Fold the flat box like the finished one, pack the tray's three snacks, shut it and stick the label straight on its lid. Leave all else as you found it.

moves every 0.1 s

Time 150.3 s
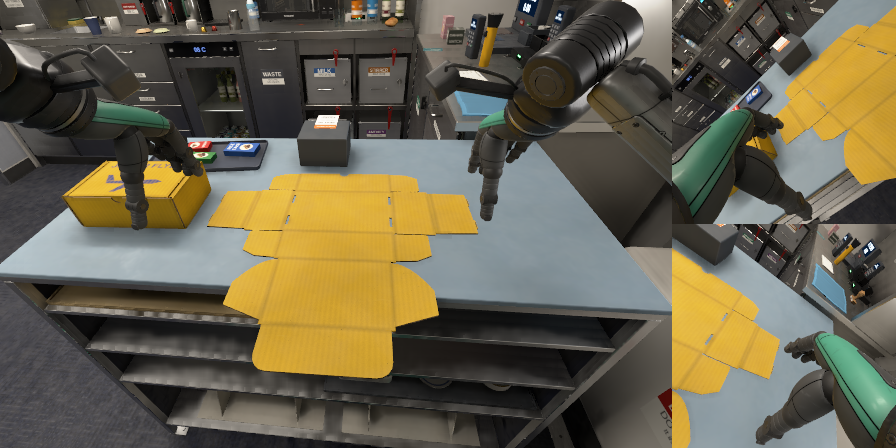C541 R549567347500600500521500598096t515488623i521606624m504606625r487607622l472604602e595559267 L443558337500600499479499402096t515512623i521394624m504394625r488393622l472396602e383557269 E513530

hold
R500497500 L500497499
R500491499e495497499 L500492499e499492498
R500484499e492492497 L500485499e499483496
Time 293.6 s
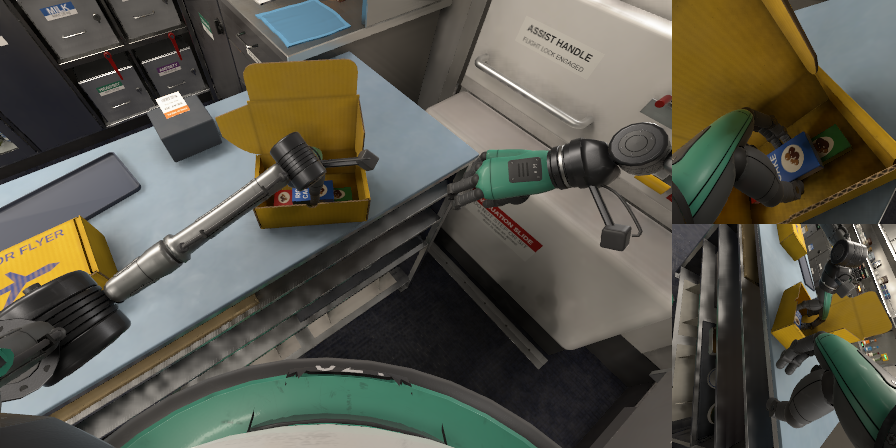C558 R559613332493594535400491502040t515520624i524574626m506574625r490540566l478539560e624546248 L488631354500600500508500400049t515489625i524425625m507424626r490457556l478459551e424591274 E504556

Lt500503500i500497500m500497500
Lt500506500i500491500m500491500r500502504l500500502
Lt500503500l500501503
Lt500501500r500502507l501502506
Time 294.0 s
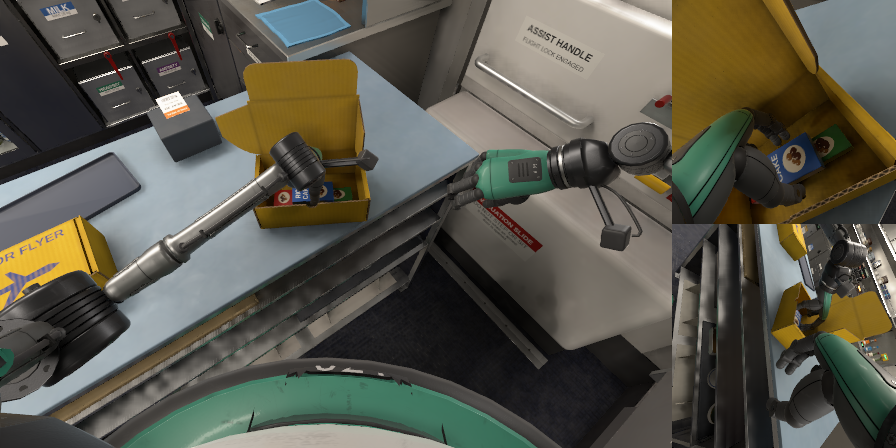C558 R559613332493594535400491502040t515520624i524574626m506574625r490540566l478539560e624546248 L488631354500600500509500400062t515493625i524417625m507416626r490459559l478459553e424591274 E504556

Lr500500504l500501504
Lt500499500r500500504
Lt500499500r500500502l500500502
Lr500500502
Lr500500502
Ll500500502
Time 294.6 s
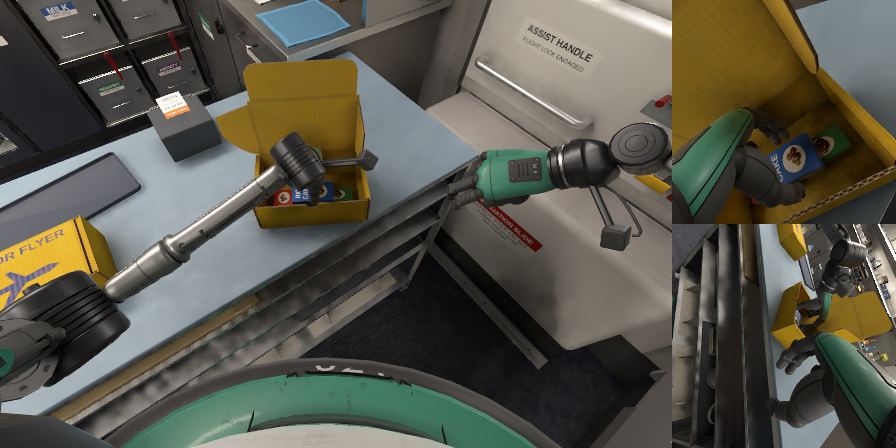C558 R559613332493594535400491502040t515520624i524574626m506574625r490540566l478539560e624546248 L488631354500600500509500400061t515492625i524416625m507415626r490459564l478460558e424591274 E504556

Rt500503500i500496500m500497500 L500498500r500501501
Ri500498500m500498500 L500488499r500501501
Rt501514497i499493498m500493498r500500498l501500498 L500476499e497495507
Rt500503500i500498500m500497500r499500500l501500500 L499460497l501501500e495492510
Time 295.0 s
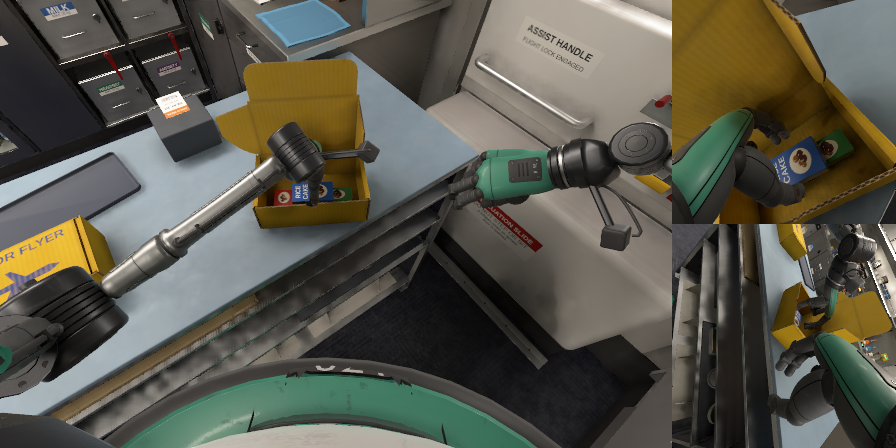C558 R559613332493594535400491502027t516527623i523569625m506569625r490540565l479539559e624546248 L488625354500600501509501400061t515492625i524416625m507415626r490460566l478460559e424590275 E504556

Rt500509499i500494499m500495499r500500499l500500499 L495450493501500500500
Rt499496502i500501501m500501501r500500501l500500501 L480452483505500500500
R498499500i500501500 L462463474507500501500t500498500i500503500m500503500
R486498501503499499500 L445479476505500501500t500492500i500508500m500509500
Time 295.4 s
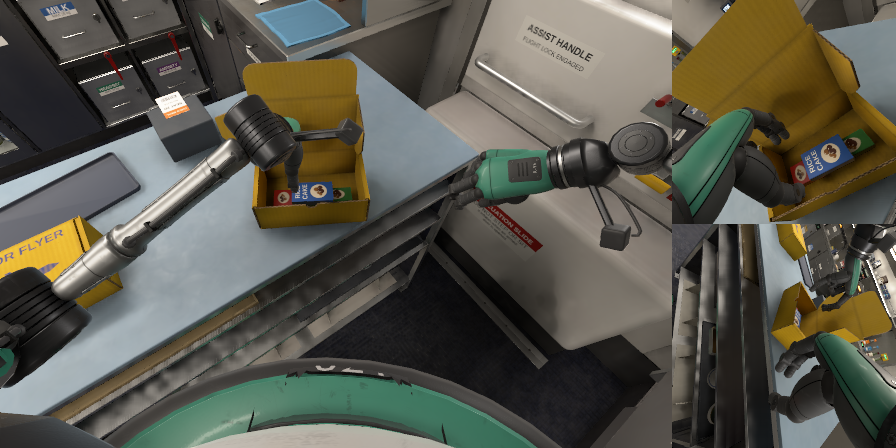C558 R558613332493593535400491502028t515526625i523569625m506569625r490540566l479539559e624546248 L478608347500600508509508401059t515491625i524417625m507416626r490460566l479461559e415587274 E504556

R471496503506497498500 L435490485t500489500i500512500m500512500
R453494507509496496500 L430497492499500499500t500489500i500510500m500507500e443473465
R441492510511495495500 L430497496498500497500t500497500i500505500m500506500e444464464
R434491510513494495500 L435491505499500489500t500497500i500502500e449457464
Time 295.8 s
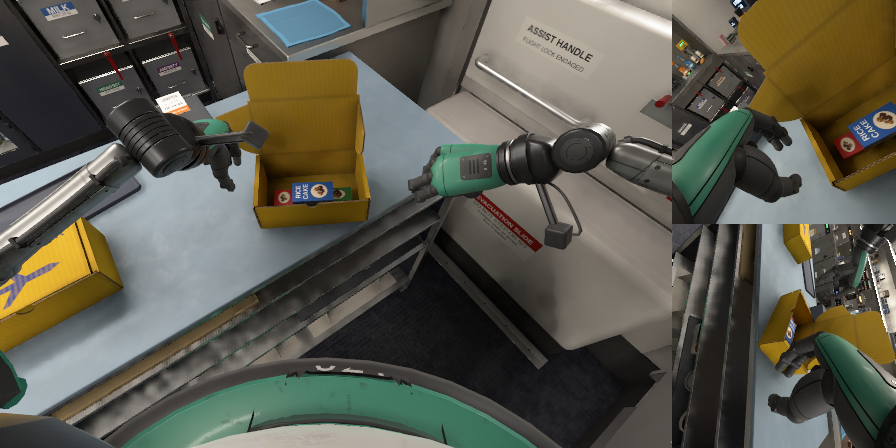C558 R542611335495589544400496497030t515525625i524569625m506569625r490540566l479539559e621549255 L454606344501600507509507401039t515481625i524428625m507426626r490460566l479461559e392577260 E504556

R436492509513494495500 L443484514500500481500t500500499m500502500
R449496507510496496500 L458480521500500477500t500494499i500503500m500503499r500500499l500499499
R463500506507497497500 L473480523500500476500t500498500i500501500m500500499r499500500l500499500
R473503505506497498500 L482481525501499476500t500497500i500501500m500502499r499500500
